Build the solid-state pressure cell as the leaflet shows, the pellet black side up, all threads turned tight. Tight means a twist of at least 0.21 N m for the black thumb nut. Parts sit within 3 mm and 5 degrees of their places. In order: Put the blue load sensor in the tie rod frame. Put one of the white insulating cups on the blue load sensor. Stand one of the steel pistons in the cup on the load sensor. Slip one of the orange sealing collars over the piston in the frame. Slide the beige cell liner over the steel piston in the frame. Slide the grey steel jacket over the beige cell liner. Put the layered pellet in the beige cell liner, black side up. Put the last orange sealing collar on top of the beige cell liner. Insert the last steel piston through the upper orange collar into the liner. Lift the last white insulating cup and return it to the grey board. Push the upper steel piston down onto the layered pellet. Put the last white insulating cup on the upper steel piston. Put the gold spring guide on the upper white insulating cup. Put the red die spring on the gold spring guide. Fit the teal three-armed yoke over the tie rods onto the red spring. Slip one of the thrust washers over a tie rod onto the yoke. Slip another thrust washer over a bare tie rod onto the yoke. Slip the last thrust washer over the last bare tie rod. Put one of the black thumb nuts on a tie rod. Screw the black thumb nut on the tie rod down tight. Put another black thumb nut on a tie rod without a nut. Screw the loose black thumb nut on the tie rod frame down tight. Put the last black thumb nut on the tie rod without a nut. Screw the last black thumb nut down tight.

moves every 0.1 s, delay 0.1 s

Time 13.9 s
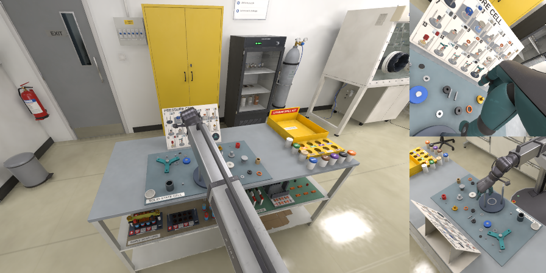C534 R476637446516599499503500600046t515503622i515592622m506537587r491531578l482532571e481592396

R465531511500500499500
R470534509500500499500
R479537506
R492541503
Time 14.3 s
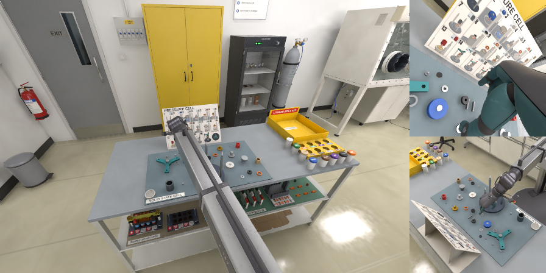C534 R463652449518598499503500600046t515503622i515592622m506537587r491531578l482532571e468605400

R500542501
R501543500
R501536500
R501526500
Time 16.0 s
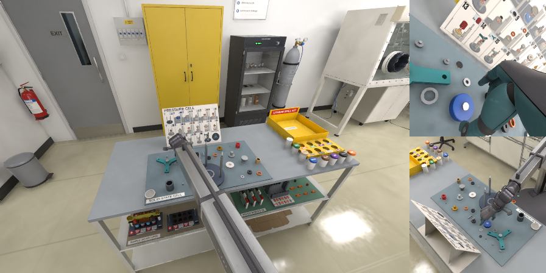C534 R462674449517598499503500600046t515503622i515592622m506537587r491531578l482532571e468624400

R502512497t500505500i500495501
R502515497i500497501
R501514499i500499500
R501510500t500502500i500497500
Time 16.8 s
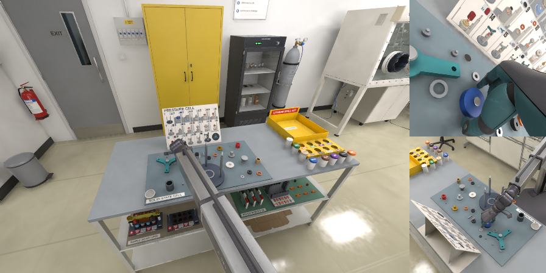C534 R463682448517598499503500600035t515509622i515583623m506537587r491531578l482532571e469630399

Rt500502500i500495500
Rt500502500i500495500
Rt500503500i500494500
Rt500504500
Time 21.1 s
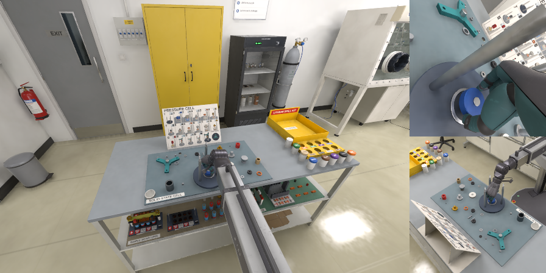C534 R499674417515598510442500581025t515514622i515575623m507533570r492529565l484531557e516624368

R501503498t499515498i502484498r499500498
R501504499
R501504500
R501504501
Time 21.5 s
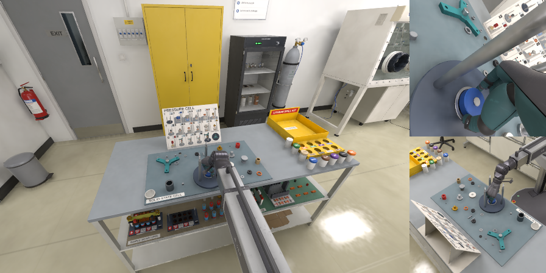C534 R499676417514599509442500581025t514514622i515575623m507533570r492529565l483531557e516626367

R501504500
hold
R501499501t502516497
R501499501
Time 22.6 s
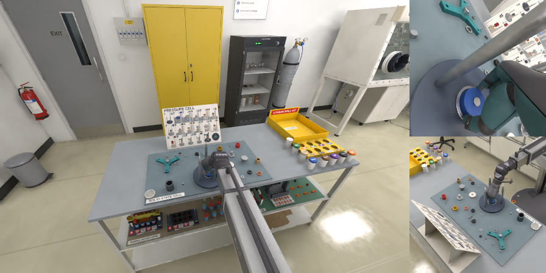C534 R499677417514599509442501581025t514514622i515575623m507533570r492529565l483531557e516626367

R501498500t500499500r499500500l501500500
R501498501t500499500i500501500r500500501
R501497501t500499500r501500500
R501488501t500495500i500505500m500500501l500500501
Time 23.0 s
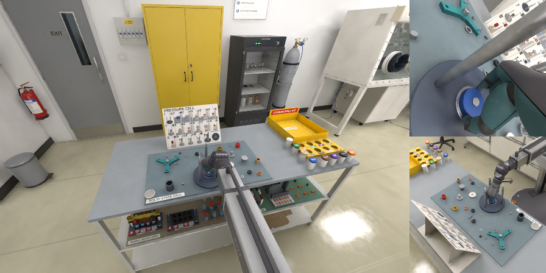C534 R499676417514599509442501581028t514512622i515577623m507533570r492528565l483531556e516625367

R501477500t500493499i500509499m500502505r500500503l500500506
R501463500t501491500i500511499m500501510r499502506l500499507
R501452501t501491500i500511499m500502509r499502509l499501507
R501447501t501493500i500508499m500502508l500501505
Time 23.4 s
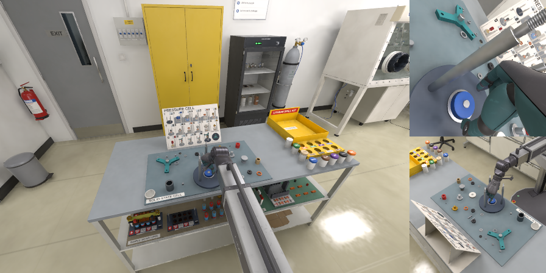C534 R499661417514599509442500581043t514503622i515588622m507534578r492530571l483530562e516613367

R501446501t500497500m500502507r500500505
R501445501m499501506r500501504l500501506
R499446500t500502500
R490449496t500503500m500501502l499501505
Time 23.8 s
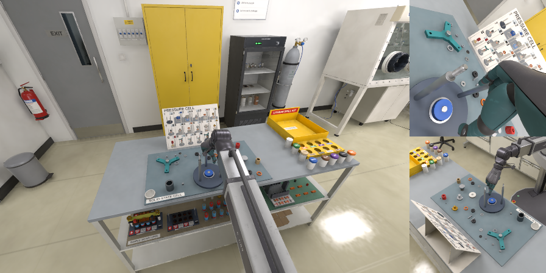C534 R499640417514599509442500581050t514499622i515593621m506536585r492530577l483532567e516593368

R479457492
R467477487
R457498483
R454513482
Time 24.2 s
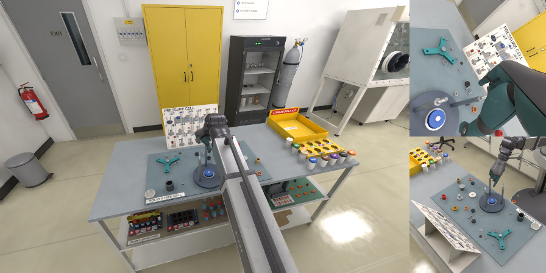C534 R487625412514599509442500581048t514502622i515593621m507537586r492531578l482532570e504584364

R455522482
R458527483
R459528483
R458529483
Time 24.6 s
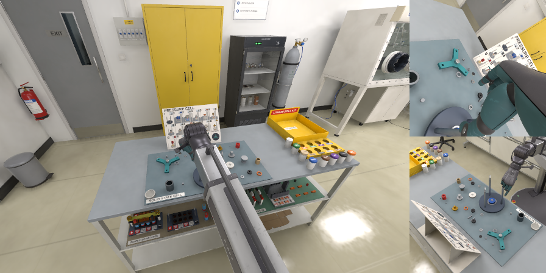C534 R468635404514599509442501582048t514502622i515593621m507537586r492531578l482532570e488593356

R459529484
R460529484
R459529483501499500500
R459530483
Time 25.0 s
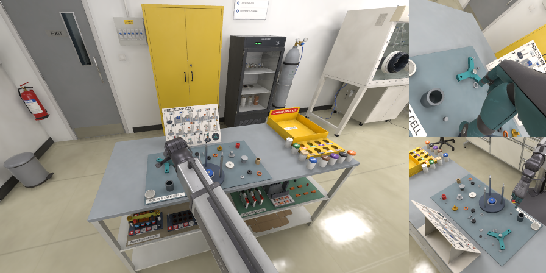C534 R449648396514598510442501581048t514502622i515593621m507537586r492531578l482532570e473604350

R460529484
R460529484
R461530484
R465532486
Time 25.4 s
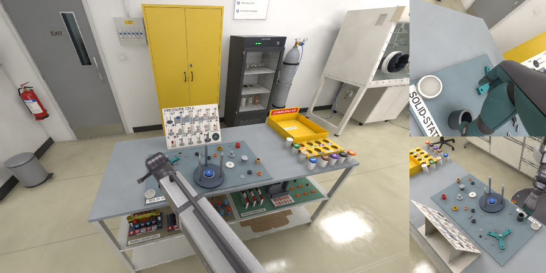C534 R431661389515598510442500581048t514502622i515593621m507537586r492531578l482532570e458615344

R471532489
R483527494
R494521498
R500512500
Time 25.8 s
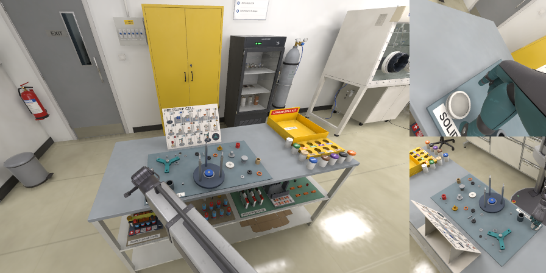C534 R420674384515598510442500581048t514502622i515593621m507537586r492531578l482532570e450625342

hold
hold
R502504500i500498500
R502509499t500504500i500495501
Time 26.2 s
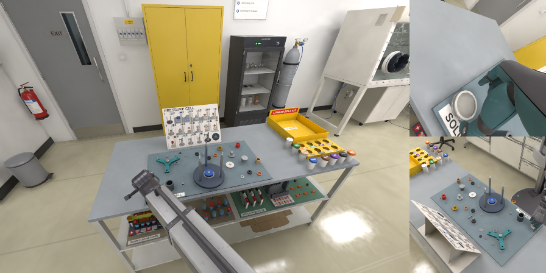C534 R420676384514598510441500581048t514502622i515593621m507537586r492531578l482532570e450626341

R501510499i500497501
R501510500i500499500
R501507501t501503500i500497501
R501504501i500495501
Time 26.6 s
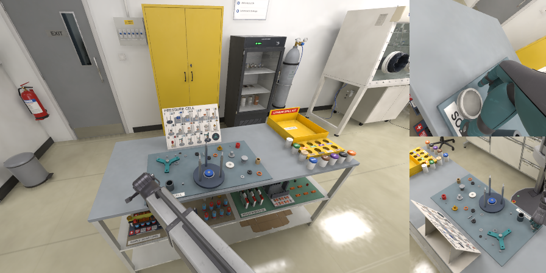C534 R420681384514598510441500581042t515506622i515590622m507537586r492531578l482532570e451630341

Rt500502500
Rt500502500i500495501
Rt500502500i500494500
Rt500502500
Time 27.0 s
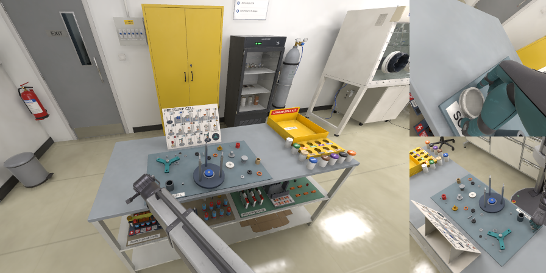C534 R420682384514598510441500581037t515508622i515584623m507537586r492531578l482532570e451630341

Rt500502500
Rt500503500i500495500
Rt500503500i500494500
Rt500504500
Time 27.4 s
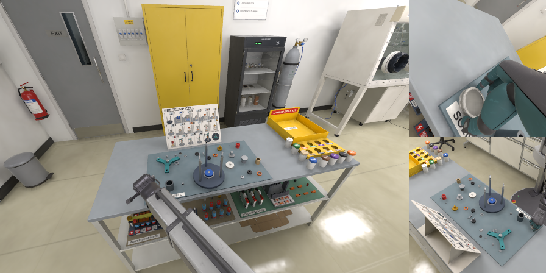C534 R420682384514598510441500581031t515511622i515577623m507537586r492531578l482532570e451630341

Rt500503500i500497500
Rt500508499i500493500m500499498r500499498l501500498
Rt501512498i501488499m500498496r500499496l502499496
Rt501513498i501487499m500498496
R501499501t501514498i502484498m500498496r500499496l502499496
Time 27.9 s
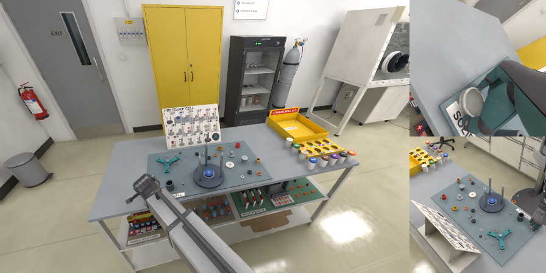C534 R420682384514598510441500581028t515513622i515576623m507535584r492531576l482532568e451630341

R503489501t501514498m500498496r500499496l501499496
R507477503m500499496r500499496
R516466507m500499496r500499496l501499496
R525461511m500499496r500499496l501500496
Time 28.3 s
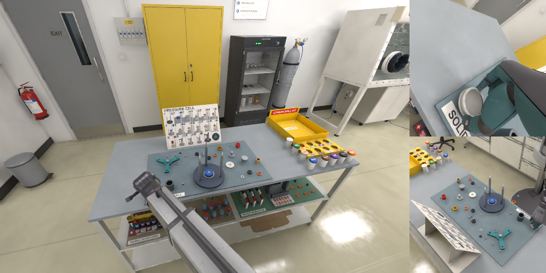C534 R423673385514598510441500581027t515512622i516575623m507533579r492529571l483530563e454623342

R531460513m500499496r500499496
R534461515m500499496r500499496l501500498
R535463516m500499496r500499496l500500498
R535463516
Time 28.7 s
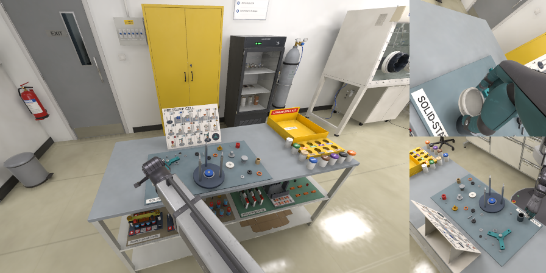C534 R437656391514598510441500581026t515512622i516575623m507532574r492528567l484530559e466609346

R535462515i501486498m500500497r500500497l500501499
R535463515
R537464516
R537466516m500500498r499501498
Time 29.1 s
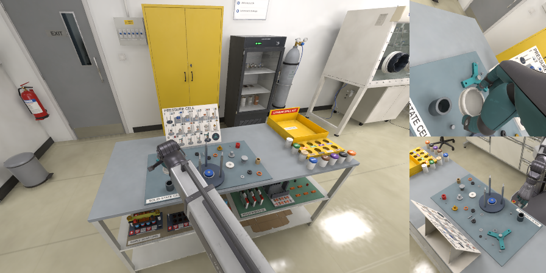C534 R452639397514598510441500581026t515513622i515576623m507532571r492528565l483531557e478595352

R539469517
R542472518500501500500
R544476519
R546481520
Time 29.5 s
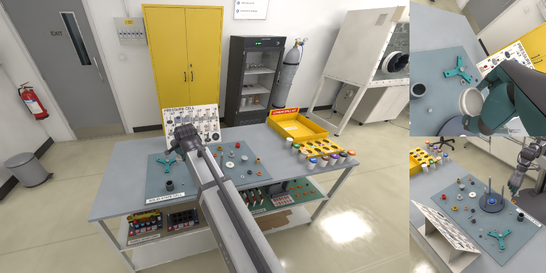C534 R468628404514599510442500581026t515513622i515576623m507532570r492529565l483531557e493585358

R548487521
R548494521
R545506519
R541517517
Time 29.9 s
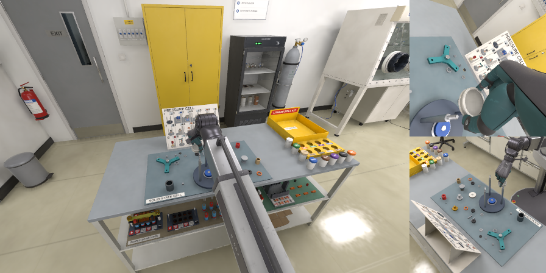C534 R488624412514599510442500581026t515513622i515576623m507532570r492529565l483531557e509583365

R530529513
R518539508
R508543503
R503544500
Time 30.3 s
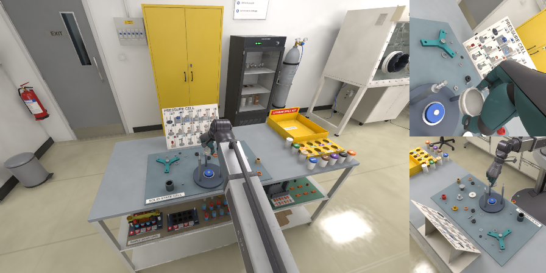C534 R499638417514599510442500581026t515513622i515576623m507532570r492529565l483531557e516596368

R501544500
R501543500
R501542500
R501541500
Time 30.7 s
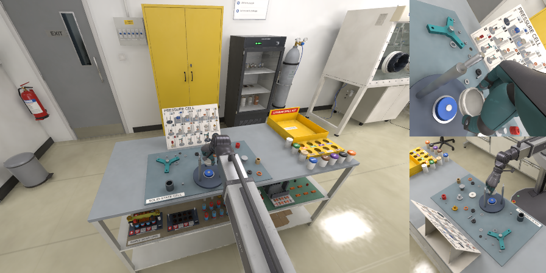C534 R499660417514599510442500581026t515513622i515576623m507532570r492529565l483531557e517612367

R500532500
R500522500
R501511500
R501503501
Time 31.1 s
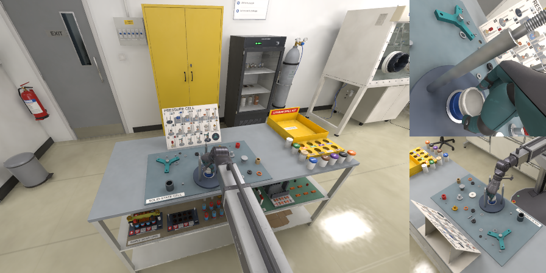C534 R499670417514598510442500581026t515513622i515576623m507532570r492529565l483531557e516621367

hold
hold
R501500500
R501502500499500500500
R501504500
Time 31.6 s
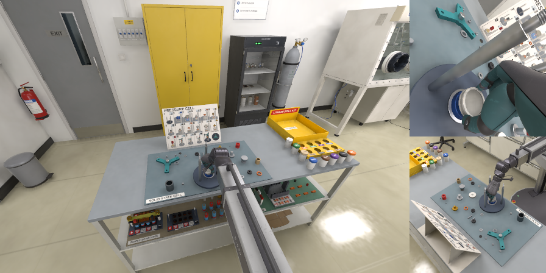C534 R499671417514598510442500581026t515513622i515576623m507532570r492529565l483531557e516621367

R501505500
R501505500500500499500
R501505500
R501504500
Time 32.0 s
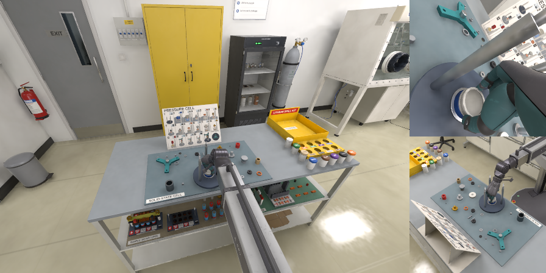C534 R499673417515598510442501581026t515513622i515576623m507532570r492529565l483531557e516623367

R501503500
hold
hold
R501500501
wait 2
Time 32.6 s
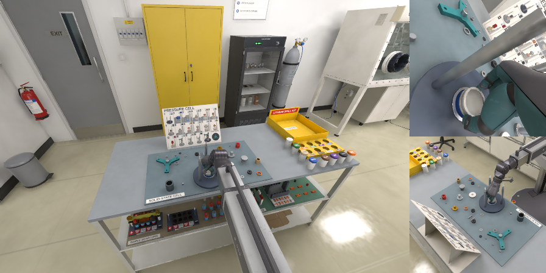C534 R499673417515598510442501581026t515513622i515576623m507532570r492529565l483531557e516623367

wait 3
R501500500t501507499i500493500r500500499
R501499500t500501500i500501500r500501500
R501499501t500499500r499500500
R501499501r499500500
Rt500499500i500499500r500500499
R501497500t500498500i500501500
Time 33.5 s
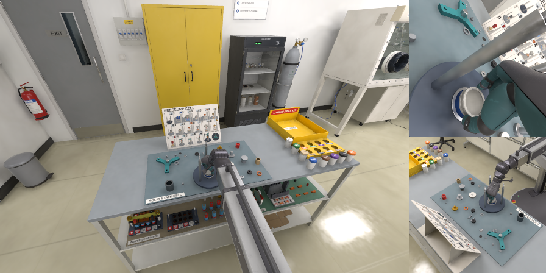C534 R499673417515598509442501581029t515512622i515578623m507532570r491529566l483531557e516623367

R501490501t500495499i500505500m500500501r501500500l500500501
R501481501t500493499i500510499m500501508r500500503l499501504
R501469501t500496500i500508500m500501511l500500508
R501460500t500500501m500502511r499502509l500499508
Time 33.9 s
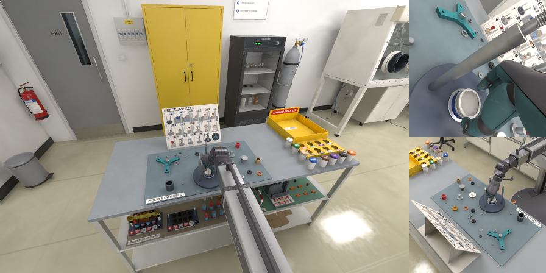C534 R499667417515598510442501581038t515506622i515585623m507532574r492529567l482531559e516616367

R501454501t500502500m499503509l500501508
R501453501m499503507r499502506l500502504
R501452501l500502504
R501453501r500500502
